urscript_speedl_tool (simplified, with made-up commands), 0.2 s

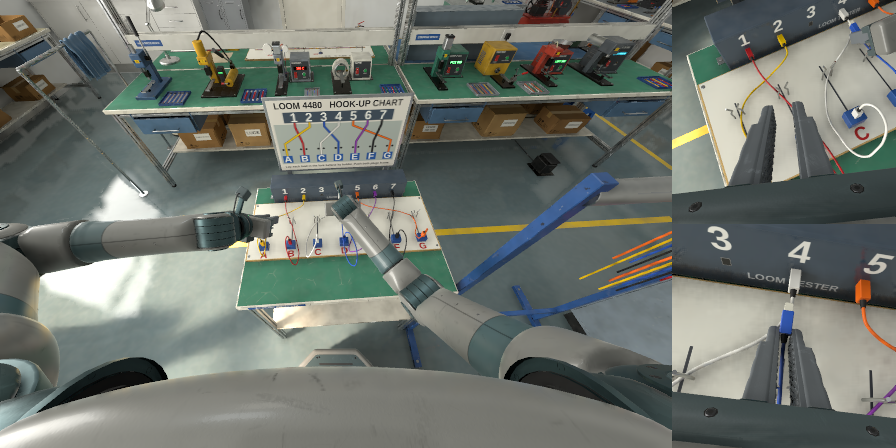R 19 748 613, -4 77 64, 100 0 7, 11. L -208 580 431, 16 73 66, 97 0 -24, 19. Base. Head 0 54. Camera 1594, 0 82 58, 100 0 0

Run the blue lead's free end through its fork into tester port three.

right: speedl(in_tool([0.051, -0.113, -0.038, 0.00, 0.06, 0.00]), a=5)
right: rq_move(255)
left: speedl(in_tool([0.000, 0.000, 0.000, 0.00, 0.00, 0.00]), a=5)
left: rq_move(217)
set_base([0.000, 0.000, 0.00])
set_head([0.00, 0.00])
